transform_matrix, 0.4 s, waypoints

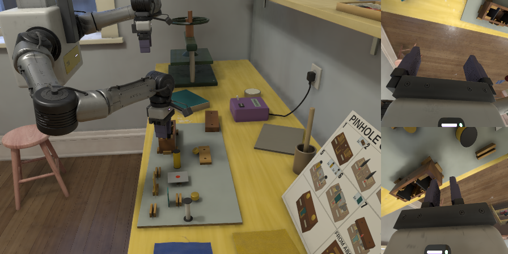R 456 -354 108, 0 0 -100, -38 -92 0, 24. L 395 -9 322, 0 0 -100, 0 -100 0, 94. Base. Camera 507 -1302 607, 4 89 -46, 100 -6 -3
right matrix: 0.923 -0.385 0.001 0.456 -0.385 -0.923 -0.002 -0.354 0.002 0.002 -1.000 0.108; gripper: 0.024
left matrix: 1.000 0.000 -0.001 0.395 0.000 -1.000 -0.001 -0.009 -0.001 0.001 -1.000 0.322; gripper: 0.094
base: 0.000 0.000 0.000

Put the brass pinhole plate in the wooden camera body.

right matrix: 0.668 -0.744 0.000 0.445 -0.744 -0.668 -0.001 -0.429 0.000 0.000 -1.000 0.108
left matrix: 1.000 0.000 -0.001 0.395 0.000 -1.000 0.000 -0.009 -0.001 0.000 -1.000 0.322
